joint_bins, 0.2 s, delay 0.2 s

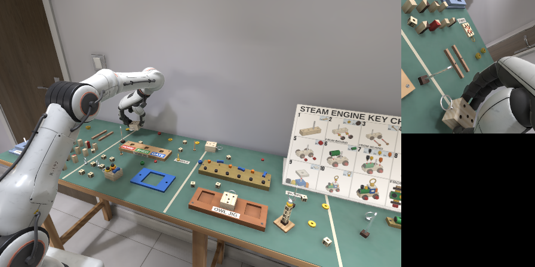R joints 4 40 59 17 88 -142, 781 98 74, 33 5 -94, -10 100 2, 40, tips 22 36 176, 33 97 178, 9 97 178, -14 59 80, -31 59 73. Torso joints 364. Camera -124 -455 530, 87 19 -45, 23 -97 2

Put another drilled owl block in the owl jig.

137 99 168 140 90 159 48 128 128 128 128 128 128 128 128 128 128 128 128 128 128 128 128
